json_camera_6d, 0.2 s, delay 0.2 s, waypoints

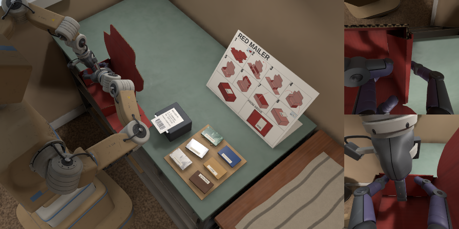R -355 -207 1470, -50 -36 79, 82 -48 30, 56, tips 0 -36 146, 0 36 147. L -361 -196 1530, 13 45 89, -58 -69 43, 36, tips 0 23 146, 0 -29 147. Base. Camera 1985, 0 -53 -84
{"right": {"position": [-0.355, -0.207, 1.470], "rotation": [-0.274, -0.799, -0.535, 0.822, -0.483, 0.301], "gripper": 0.056, "thumb": [0.000, -0.036, 0.146], "index": [0.000, 0.036, 0.147]}, "left": {"position": [-0.361, -0.196, 1.530], "rotation": [-0.803, 0.572, -0.168, -0.581, -0.689, 0.434], "gripper": 0.036, "thumb": [0.000, 0.023, 0.146], "index": [0.000, -0.029, 0.147]}, "base": [0.000, 0.000, 0.000]}

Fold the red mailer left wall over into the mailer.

{"right": {"position": [-0.355, -0.207, 1.470], "rotation": [-0.274, -0.799, -0.535, 0.822, -0.483, 0.301], "gripper": 0.056, "thumb": [0.000, -0.036, 0.146], "index": [0.000, 0.036, 0.147]}, "left": {"position": [-0.361, -0.196, 1.530], "rotation": [-0.803, 0.571, -0.170, -0.581, -0.687, 0.436], "gripper": 0.035, "thumb": [0.000, 0.020, 0.146], "index": [0.000, -0.029, 0.147]}, "base": [0.000, 0.000, 0.000]}
